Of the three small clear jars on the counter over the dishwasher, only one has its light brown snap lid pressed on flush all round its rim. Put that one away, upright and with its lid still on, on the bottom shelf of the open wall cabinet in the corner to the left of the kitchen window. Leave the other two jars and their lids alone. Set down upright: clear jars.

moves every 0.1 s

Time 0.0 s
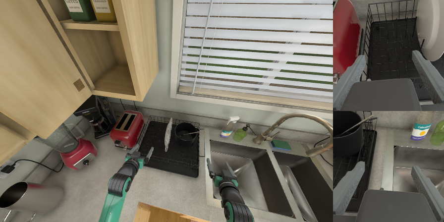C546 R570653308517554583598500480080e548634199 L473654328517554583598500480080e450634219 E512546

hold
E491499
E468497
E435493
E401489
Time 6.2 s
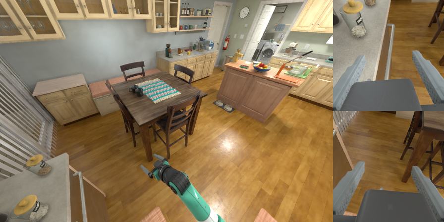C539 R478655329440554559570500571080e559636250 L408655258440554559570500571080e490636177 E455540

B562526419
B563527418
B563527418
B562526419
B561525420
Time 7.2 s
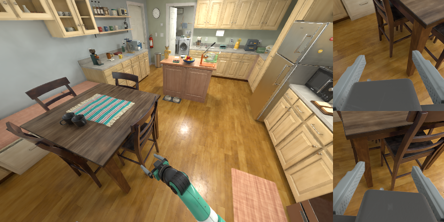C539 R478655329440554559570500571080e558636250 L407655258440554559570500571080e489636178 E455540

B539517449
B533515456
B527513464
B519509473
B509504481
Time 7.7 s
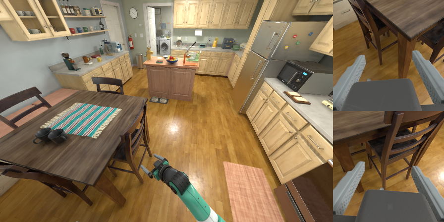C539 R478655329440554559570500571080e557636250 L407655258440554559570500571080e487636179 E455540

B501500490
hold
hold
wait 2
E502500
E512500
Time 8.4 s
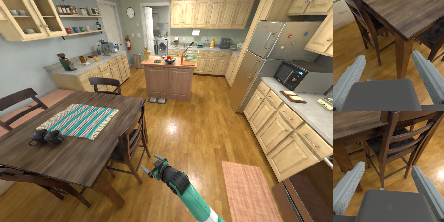C539 R478655329440554559571500571080e557636250 L408655258440554559571500571080e486636180 E455540

E531501
E557501
E584501
E610502
E633502
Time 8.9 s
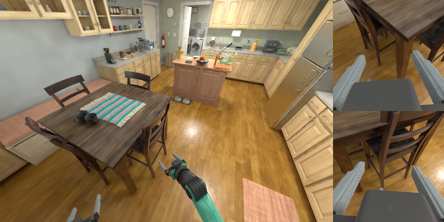C540 R510655332462554575589500545080e560636233 L421655287462554575589500545080e471636188 E473540

E651503
E665503
E672503
E675503
E671502
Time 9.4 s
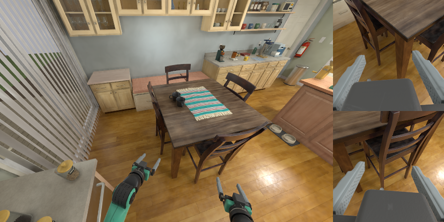C541 R584655292534554577592500460080e540635190 L492655332534554577592500460080e448635230 E524541

E662502
E648502
E629502
E605502
E578502
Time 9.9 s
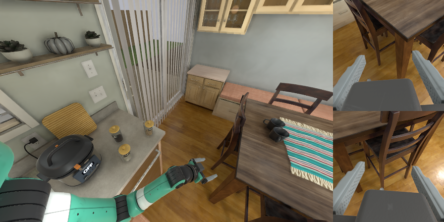C541 R602655219578554531537500407080e499635177 L565655311578554531537500407080e462635270 E568542

E548501
hold
hold
hold
hold
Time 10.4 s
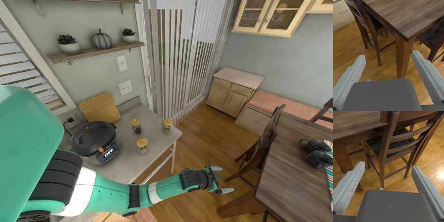C541 R599655202582554518521500402080e490635179 L578655300582554518521500402080e469635276 E578542

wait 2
L495501504500499500500
L490502508500497499500
L479504516500494499500
L470505524501490498500
L460505533501487497500
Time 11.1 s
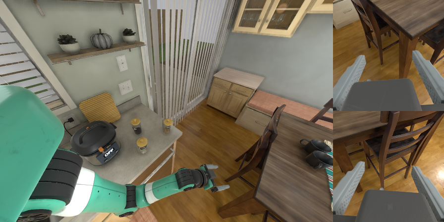C541 R599655202582554518521500402080e490635179 L572656304582553522526500404080e464637276 E578542

L452504540501485496500
L447501544502484496500
L444499546502483496500
L443497546502483497500
L443495546502483497500
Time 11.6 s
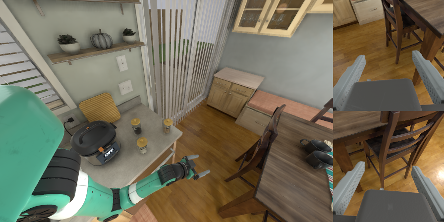C541 R599655202582554518521500402080e490635179 L552656321578548541546500411080e449639273 E578542

L443493545502483497500
L442492545503483497500
L442492545503483497500
L441491545503483498500
L441490544502483498500
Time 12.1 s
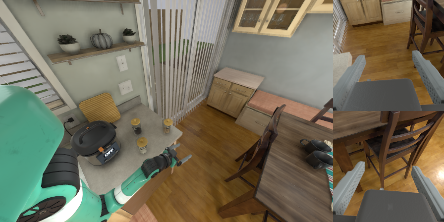C541 R599655202582554518521500402080e490635179 L528653339568544559565500424080e439639267 E578542

L440490544502483498500
L440491543502483499500
L439491543502483499500
L438491541501483499500
L437492541501482500500
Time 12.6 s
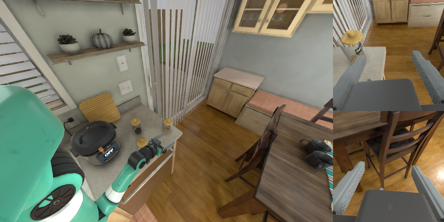C541 R599655202582554518521500402080e490635179 L504650356554541573581500441080e438638261 E578542

L436494540501482500500
L436495539500482501500
L434498537499482501500
L434500536499481501500
L433504534498481501500
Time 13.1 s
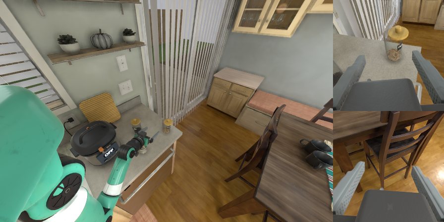C541 R599655202582554518521500402080e490635179 L478648371535542584592500462080e442639262 E578542

L432507533497481501500
L432514530495481502500
L433519528494481502500
L438527526493482502500
L444532524492483501500
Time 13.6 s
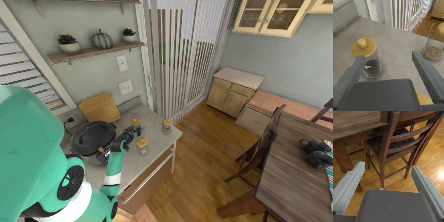C541 R599655202582554518521500402080e490635179 L452654383512547587599500486080e444639270 E578542

L456533523492487501500
L468530523494490501500
L481523520496494501500
L490516516
L496509510
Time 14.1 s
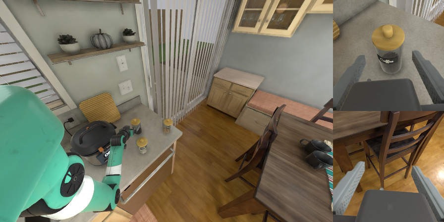C541 R599655202582554518521500402080e490635179 L440664391501554584600500499080e444639279 E578542

L499504505499499500500
hold
hold
hold
L500503504500501500500
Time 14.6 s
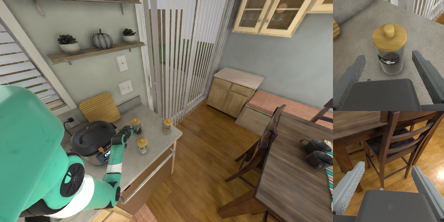C541 R599655202582554518521500402080e490635179 L439666393500554584600500500080e444639280 E578542

L500507508
L500514516500502500500
L501520522500502500500
L501525528500503500500
L502527532500503500500
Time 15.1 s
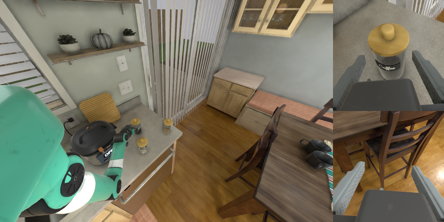C541 R599655202582554518521500402080e490635179 L440672400503554584600500497080e443638286 E578542

L502527533500503500500
L503525531500503500500
L502520526
L502516520500502500500
L501511515
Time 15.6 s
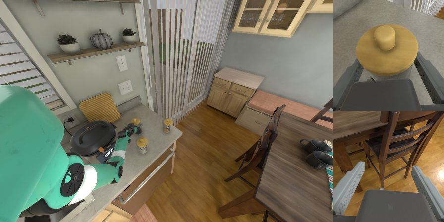C541 R599655202582554518521500402080e490635179 L440681411506554584600500493080e442634299 E578542

L501508511
L500505507
hold
hold
L500500501500500500460
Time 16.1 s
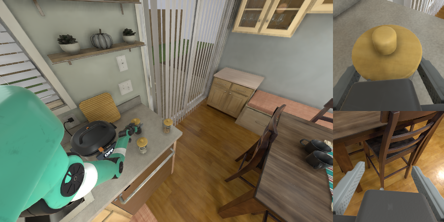C541 R599655202582554518521500402080e490635179 L440683414506554584600500493080e442632303 E578542

L500500500500500500460
L500500500500500500460
L500500500500500500460
L500500500500500500490
L500500500500500500490
L500500500500500500490
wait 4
L500497500499500500500
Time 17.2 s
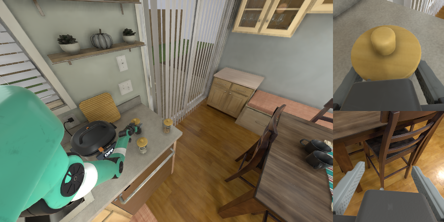C541 R599655202582554518521500402080e490635179 L441683414506554584600500493070e442632304 E578542

L500493500
L500486500
L500478500
L500468500
L500461500
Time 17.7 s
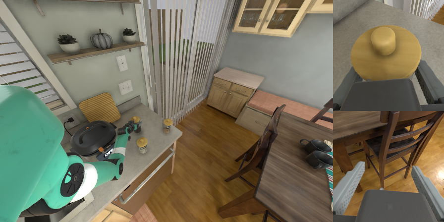C541 R599655202582554518521500402080e490635179 L441675414506555583600500493070e442633302 E578542

L500455500501500500500
L500453501
L500456501
L500462501
L500472500
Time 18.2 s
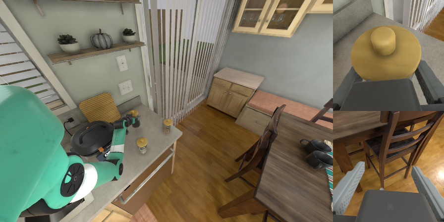C541 R599655202582554518521500402080e490635179 L441658414506555584600500493070e442633302 E578542

L500481500
L500489500
hold
hold
hold
hold
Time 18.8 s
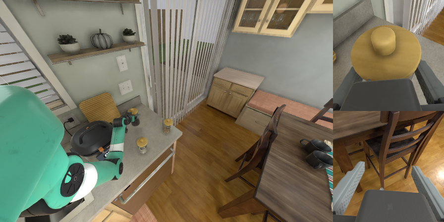C541 R599655202582554518521500402080e490635179 L441655414506554584600500493070e442633302 E578542

R500498500 L500497500
R500492500e500492500 L500491500e500492500
R500483500e500483500 L500482500e500483500
R500473500e501475500 L500473501e500475500
R500468500e501472500 L500468501e500472501
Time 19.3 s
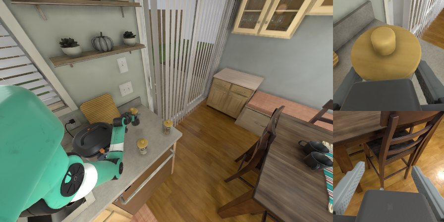C541 R599654202582554518521500402080e490636179 L441654414506554584600500493070e442634303 E578542

R500467500e501471500 L500467500e500471501
R500468501e500471500 L500468500e500471500
R500469501e500471500 L500469500e500471500
R500473501e500471500 L500473500e500471499
R500481500e499475500 L500480500e500475498
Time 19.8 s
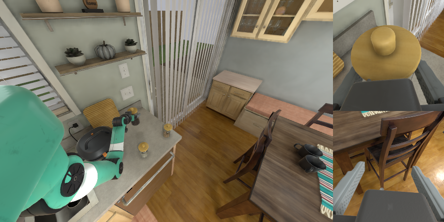C541 R599653203582554518521500402080e490636179 L441653414506554584600500493070e442634303 E578542

R500490500
L500496500
hold
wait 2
B498496500
B496490499
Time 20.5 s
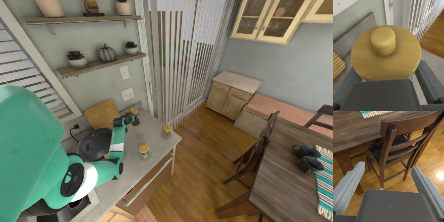C541 R599655203582554518521500402080e490635179 L441655414506554584600500493070e442633302 E578542

B493482499
B490475498
B487468497
B485461497
B483454497
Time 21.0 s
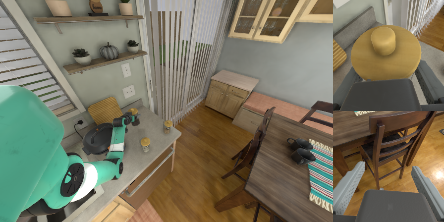C541 R599655203582554518521500402080e490635179 L441655414506554584600500493070e442632303 E578542

B481449496
B478445495
B477441495
B476438495
B475436495
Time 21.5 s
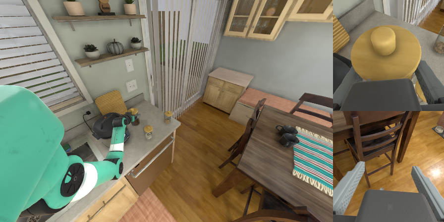C541 R599655202582554518521500402080e490635179 L441655414506554584600500493070e442632303 E578542

B474434495
B474434494
B474434494
B475435495
B476438495
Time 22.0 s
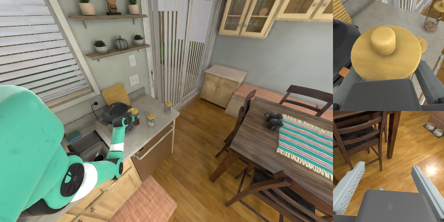C541 R599655202582554518521500402080e490635179 L441655414506554584600500493070e442632303 E578542

B477441495
B478445496
B480449496
B482455496
B485461497
